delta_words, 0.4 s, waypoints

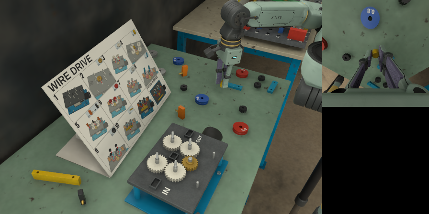R 222 582 829, 0 100 0, -24 0 97, 17. Base. Camera 1467, 0 65 76, 100 0 0

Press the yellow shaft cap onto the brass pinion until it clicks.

R left 32 up 51 near 80 cw 1 close 17
